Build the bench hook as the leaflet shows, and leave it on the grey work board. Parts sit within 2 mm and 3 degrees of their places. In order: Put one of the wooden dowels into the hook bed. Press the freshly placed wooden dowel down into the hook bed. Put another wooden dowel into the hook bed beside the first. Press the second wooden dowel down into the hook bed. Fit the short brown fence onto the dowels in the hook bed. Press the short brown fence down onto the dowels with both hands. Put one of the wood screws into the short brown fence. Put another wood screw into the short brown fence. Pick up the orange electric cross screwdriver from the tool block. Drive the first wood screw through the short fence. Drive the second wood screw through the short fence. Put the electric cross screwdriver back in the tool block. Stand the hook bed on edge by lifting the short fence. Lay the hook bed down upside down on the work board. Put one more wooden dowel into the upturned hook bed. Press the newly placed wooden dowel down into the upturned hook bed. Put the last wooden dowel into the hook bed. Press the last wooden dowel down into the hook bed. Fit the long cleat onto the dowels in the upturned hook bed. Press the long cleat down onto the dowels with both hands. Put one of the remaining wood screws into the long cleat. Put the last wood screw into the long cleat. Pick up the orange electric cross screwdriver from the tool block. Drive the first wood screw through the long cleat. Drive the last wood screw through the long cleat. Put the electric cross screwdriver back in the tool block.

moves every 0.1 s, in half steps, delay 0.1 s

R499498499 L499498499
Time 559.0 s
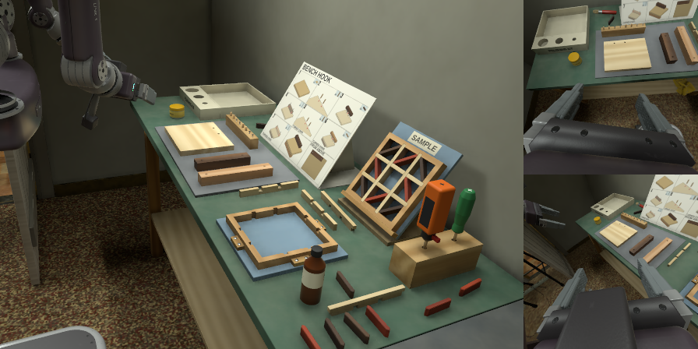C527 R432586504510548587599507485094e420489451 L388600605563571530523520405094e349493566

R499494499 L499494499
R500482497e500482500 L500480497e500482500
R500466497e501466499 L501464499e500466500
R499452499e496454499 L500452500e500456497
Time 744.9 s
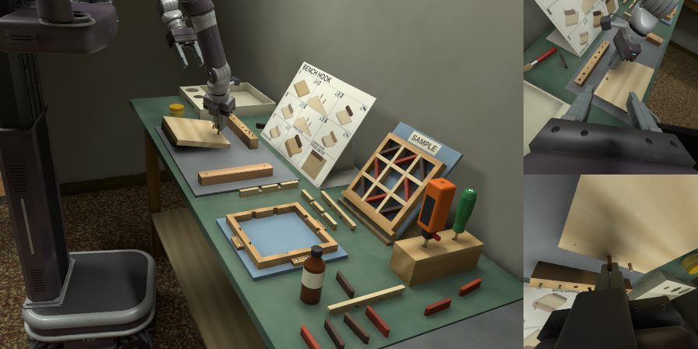C527 R474648620502592538409486538006e449531584 L450602650546574451428499431060e404494666

hold
hold
hold
R497500496500500500517
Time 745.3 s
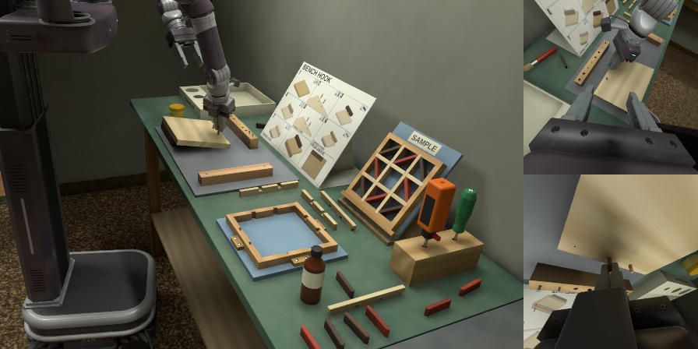C527 R474649620502592539409486538006e449532583 L450602650546574451428499431060e404494666

hold
hold
hold
hold
R496496498495498502500
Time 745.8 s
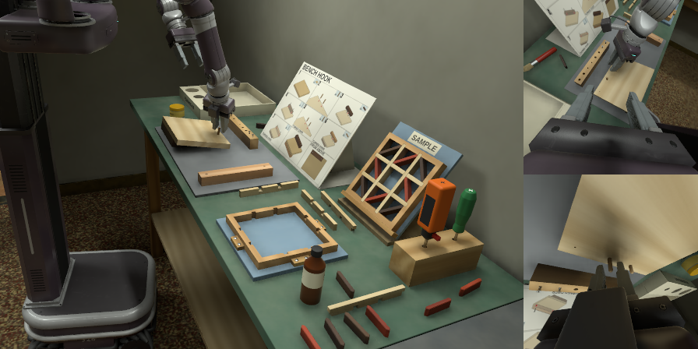C527 R474649619502592539409486538023e449532583 L450602650546574451428499431060e404494666

R497494496489498504500
R496492494482498509500
R496488494476496513500
R492486494475496510500
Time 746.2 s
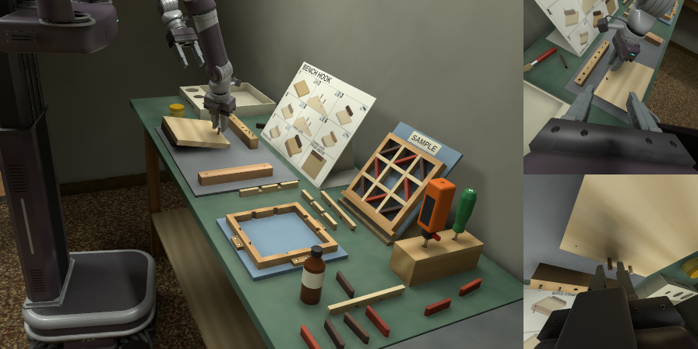C527 R474648619498595531409486538023e451529586 L450602650546574451428499431060e404494666

R489488495479496507500
R486492497484498505500
R482498500
R484506501497500501500
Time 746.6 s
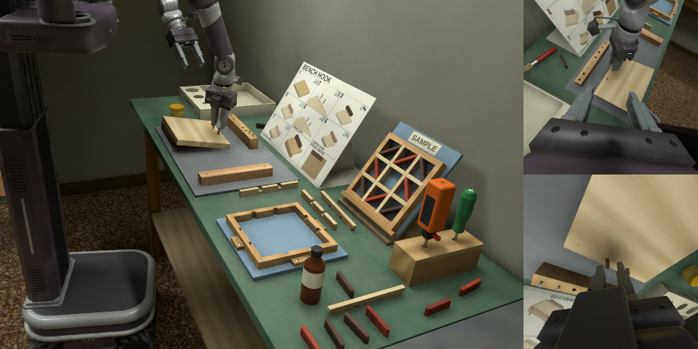C527 R472646619492598515408486538023e450527591 L450602650546574451428499431060e404494666

R489514499
R492518498
R490522497
R490522497
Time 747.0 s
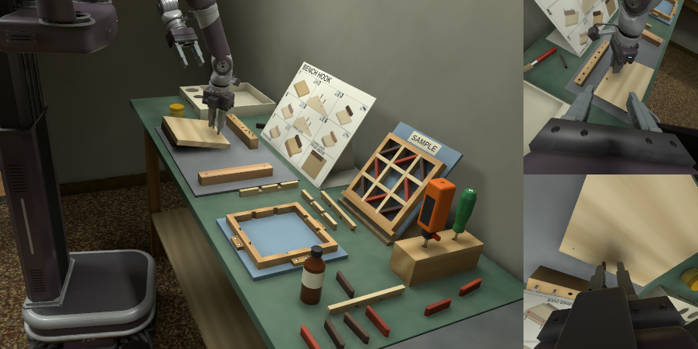C527 R471648619492599514408487538023e449528593 L450602649546574451428499431060e405494666

R490522497
hold
hold
hold
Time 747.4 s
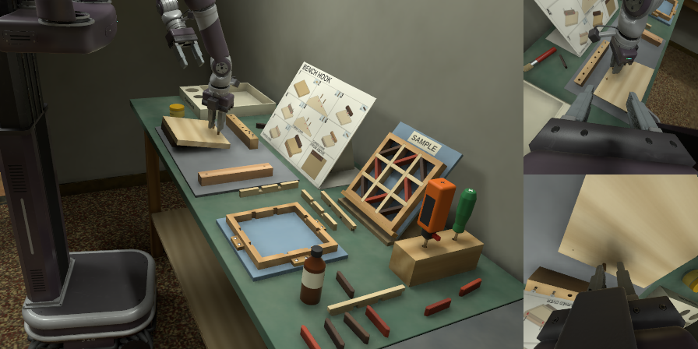C527 R471649619493599514408488538023e449529593 L450602649546574451428499431060e405494666

R492508498
R496496494501502503539
R507482477503508499500
R521472457505516494500
R530478430507524490500
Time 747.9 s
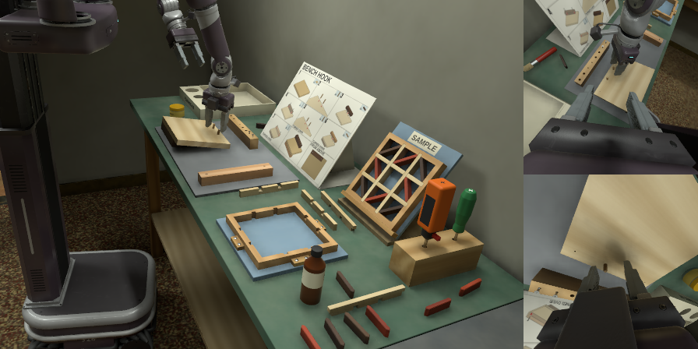C527 R471647617493599515409488541061e450527591 L450603650546574451428499431060e404494666

R538490407506528487500
R542496398505532485500
R543496396506534483500
R541496395506534483500
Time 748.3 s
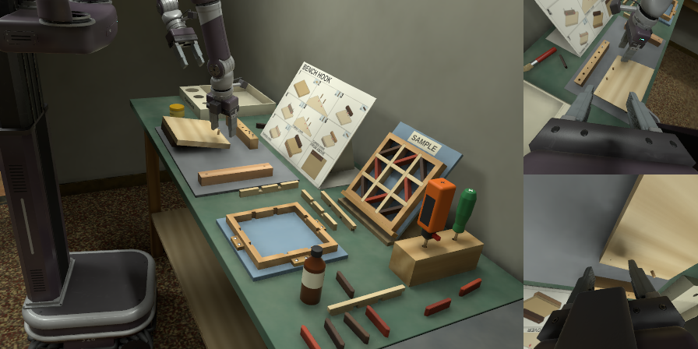C527 R480645599506598520419493558062e454522578 L450602649546574451428499431060e404494666

R539496396505532485500
R540496397505532485500
R542496398506534483500
R542496398506534483500
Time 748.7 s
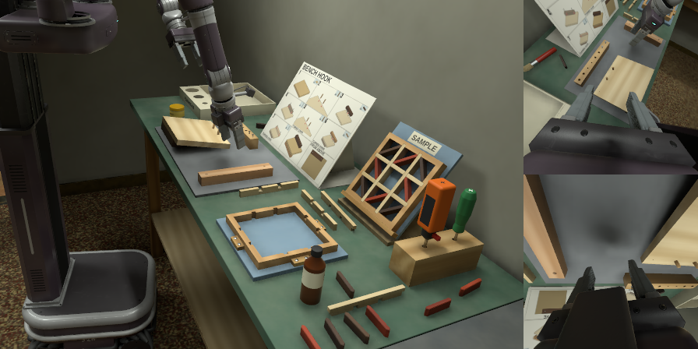C527 R489644576523595521436498577062e449525559 L450602649546574451428499431060e404494666

R541498400505532485500
R535504417504526487500
R525512441503520490500
R513516469501512494500
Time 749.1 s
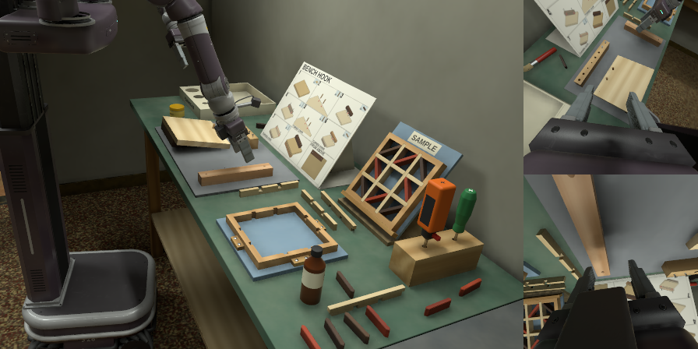C527 R498644555538591519455500589062e443530545 L450602649546574451428499431060e404494666

R504516491
hold
R499500502
hold
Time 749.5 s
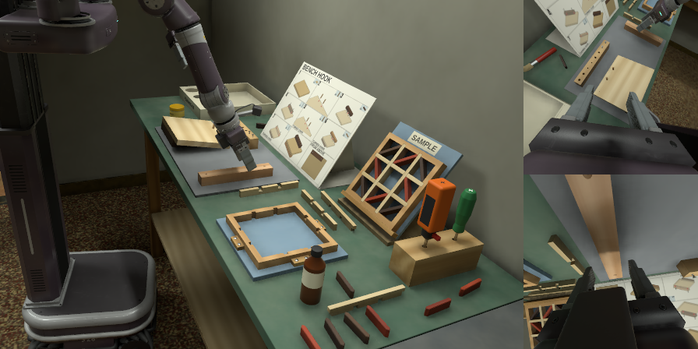C527 R500648551541590517460501592062e442535543 L450602649546574451428499431060e404494666

hold
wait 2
R499498502
hold
hold
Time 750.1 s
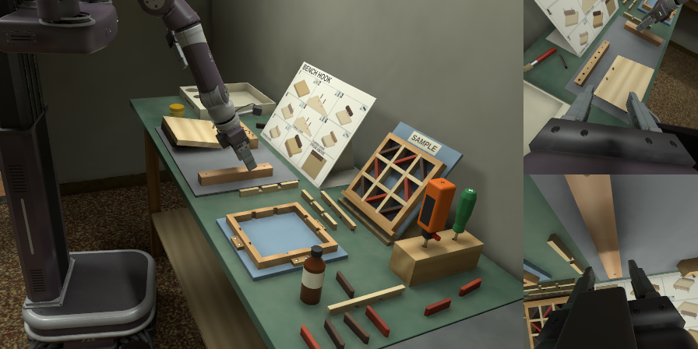C527 R500647551541590517460501592062e442535544 L450602649546574451428499431060e404494666

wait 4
R499506502
R499516502
R499526502
R499532502
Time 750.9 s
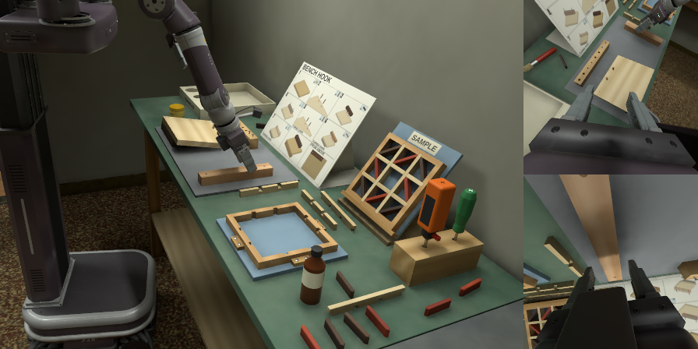C527 R500650552541590517460501592062e442537544 L450602649546574451428499431060e404494666

R499528502
R498518499
hold
R498500499
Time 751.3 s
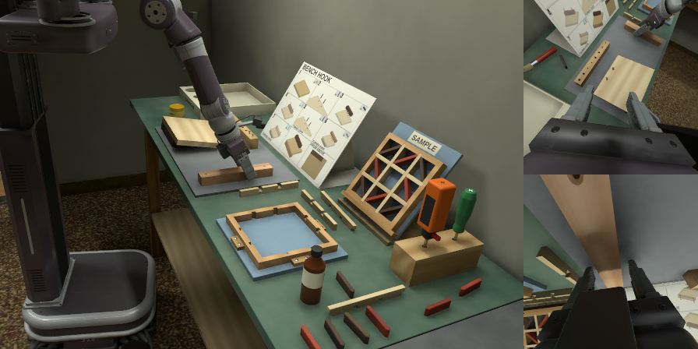C527 R500656552541590517460501592062e442543544 L450602649546574451428499431060e404494666

hold
R497498501502500501460
R497498501502500501460
R498498499500500500460
R498498499500500500466
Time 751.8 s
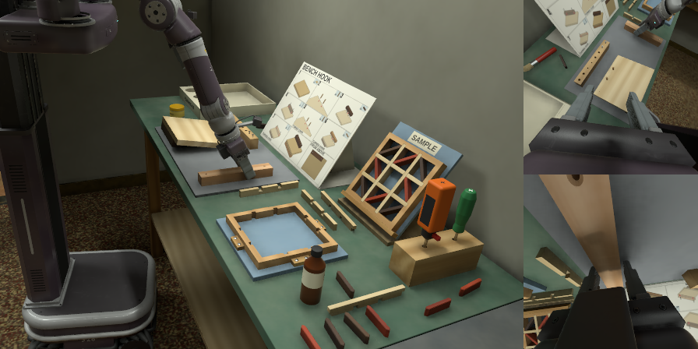C527 R500656552541590518460500592034e442543544 L450602649546574451428499431060e404494666

hold
hold
R498484499
R497468501
R496448504500498500500
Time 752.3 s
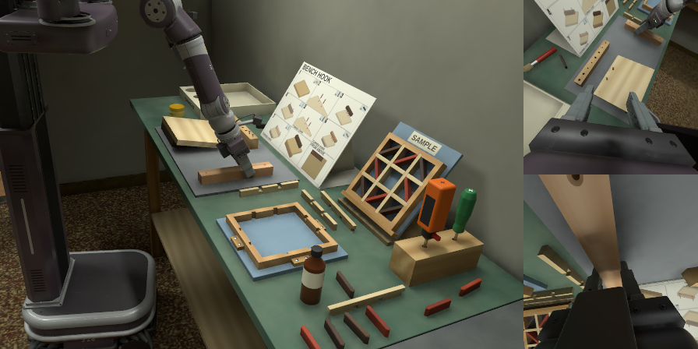C527 R500654552541590518460500592034e442542544 L450602649546574451428499431060e404494666

R493434510500494500500
R487442527500484500500
R479460543500476500500
R473474554500470500500
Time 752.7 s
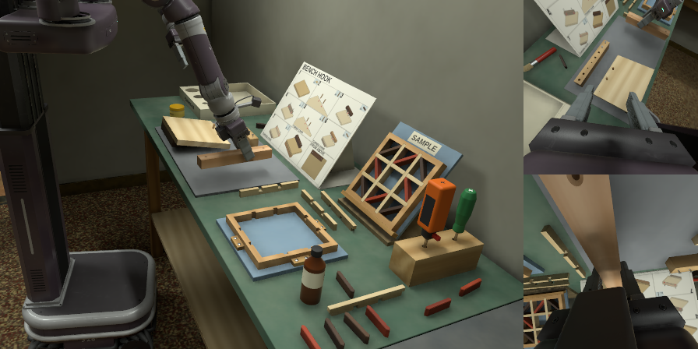C527 R498642556539590521453500588034e441530545 L450602649546574451428499431060e404494666

R471480562500466500500
R470484565502464501500
R467484566502464501500
R465484565502464501500
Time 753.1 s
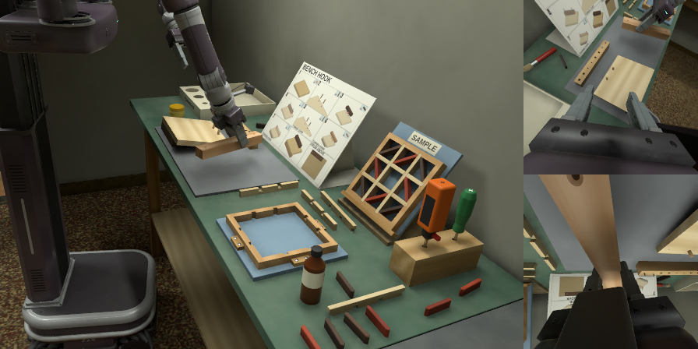C527 R492638570533590530432500573034e440525550 L450602649546574451428499431060e405494666

R468486564502462501500
R466492563501462503500
R466496563502464505500
R467500562502466505500
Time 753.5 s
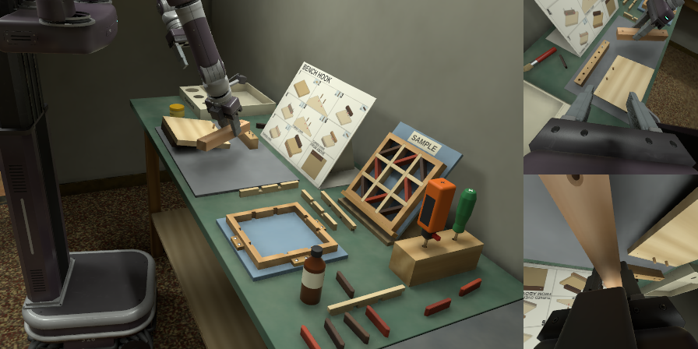C527 R485636584522590538414499552034e440522556 L450602649546574451428499431060e404494666

R467502562501466507500
R465502561501464507500
R468500560501464507500
R468500560503466508500
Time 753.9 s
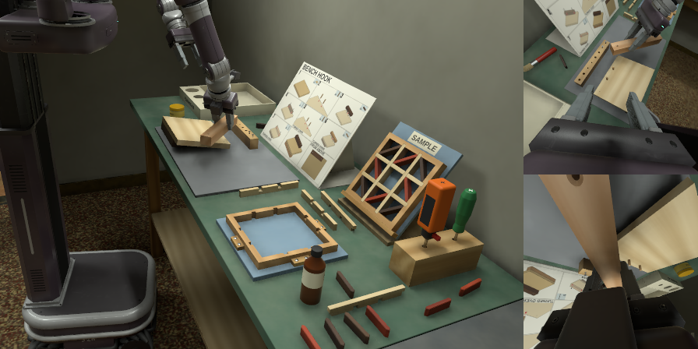C527 R478637598506590543404494527034e444522563 L450602649546574451428499431060e404494666

R466500559501466507500
R466500559501466507500
R466500559501466507500
R467500557501464507500
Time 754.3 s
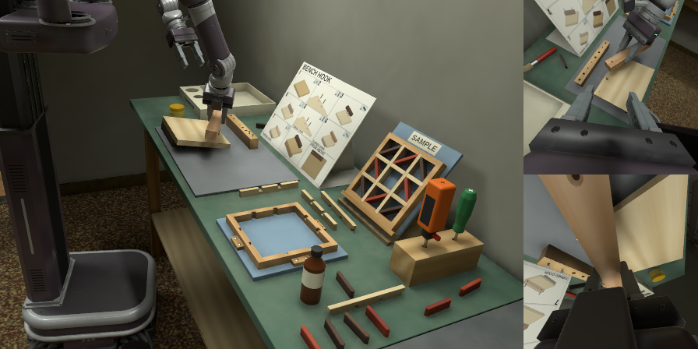C527 R471638611489590542401488501034e446524572 L450602649546574451428499431060e404494666

R470500556501466507500
R470500556503466508500
R469502554504466506500
R471508544502472505500
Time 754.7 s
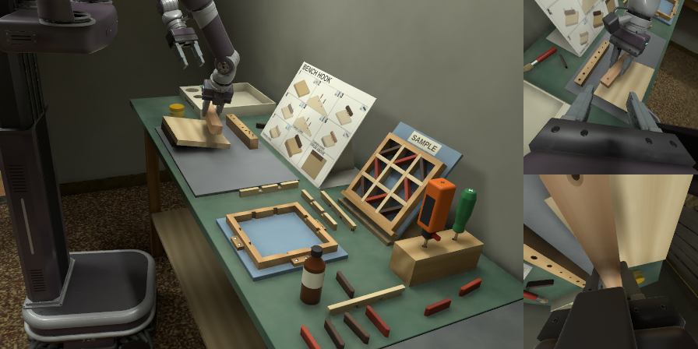C527 R464638624473588538405482474034e446529581 L450602650546574451428499431060e404494666

R478512531500480504500
R487512516501490503500
R494510504
R496506498501500498500
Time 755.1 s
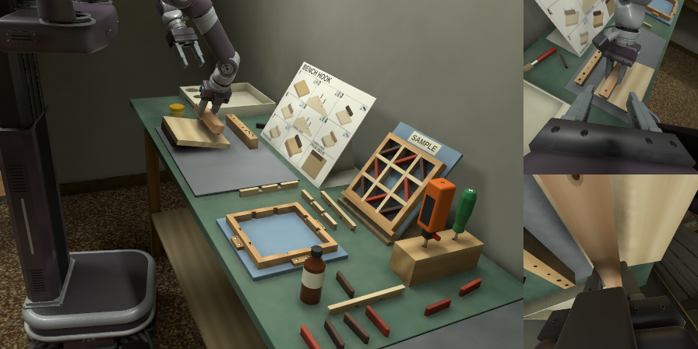C527 R460641630466587534410479462034e445535587 L450602650546574451428499431060e404494666

hold
hold
hold
hold
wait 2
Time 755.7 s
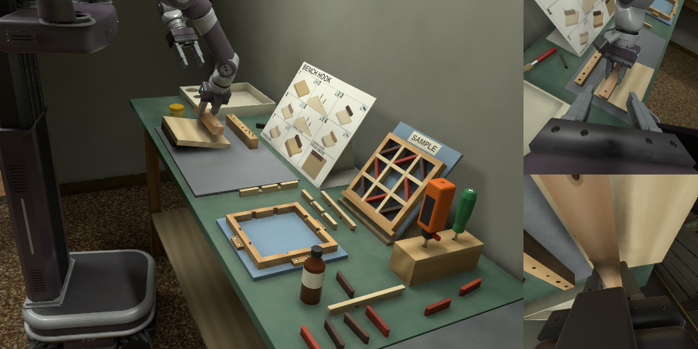C527 R460642630466588534410480462034e445536587 L450602650546574451428499431060e404494666

R499496497
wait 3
R499498497
hold
hold
R504498500
R514502503
R523504507
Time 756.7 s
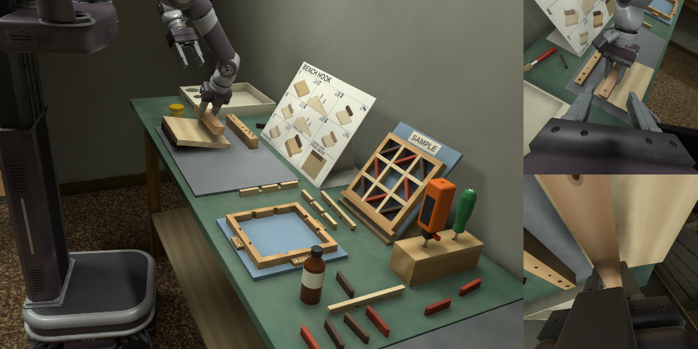C527 R461642630466588534410480462034e445536587 L450602650546574451428499431060e404494666

R530506511
R527508509
R518510504
R506512501
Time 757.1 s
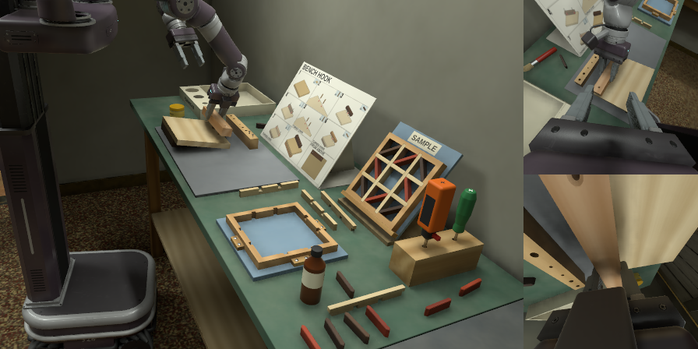C527 R467645633466588534410480462034e446543587 L450602650546574451428499431060e404494666

R496512498
R495512497
R496512496
R496512496
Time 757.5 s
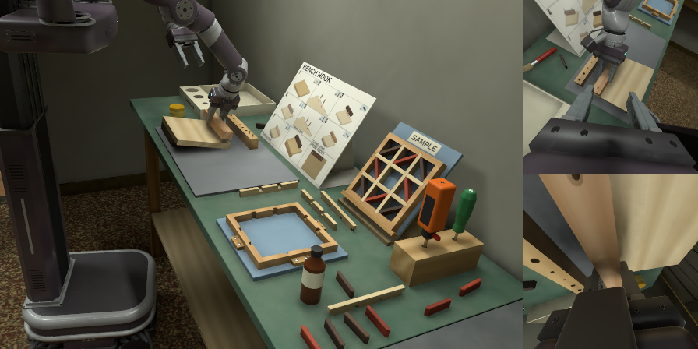C527 R468647633466588534410480462034e446547587 L450602650546574451428499431060e404494666

R496514496
hold
hold
R496512496502500501515 L506508496503496504460
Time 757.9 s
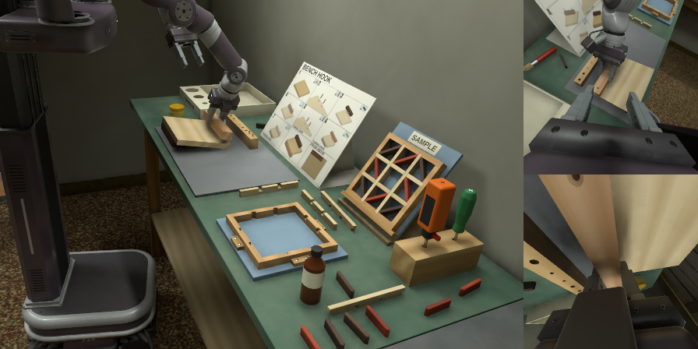C527 R467648633466588534410480462034e446548587 L450602650546574451428499431060e405494666

R496510496 L513518493503492508460
R497500496 L524532487504488515460
R504476500 L532544485505486521479
R505460498500502500500 L533550483505482525500
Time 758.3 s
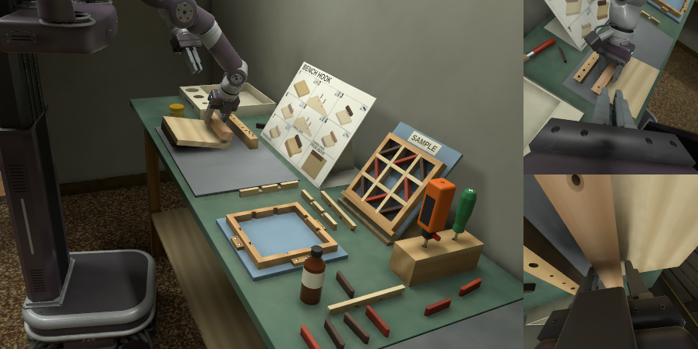C527 R468648633466587535410480462049e446548586 L454609648542579456433495426000e408496664

R509450496500506500460 L536552482505480525500
R512460486498516499460 L538554481504482522500
R515478474498526499460 L541554476504486518500
R517490466499532497480 L544556471504490511500
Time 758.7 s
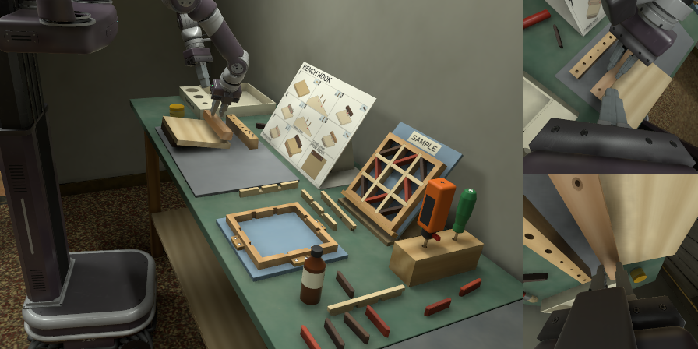C527 R470640631470588537406481470009e447538586 L463621644532587463445485418000e421504659

R519496462499534497500 L543558468
R518498460498536499500 L534552472502498501500
R518498460499536497500 L521544479
R518496460497536496500 L511530487
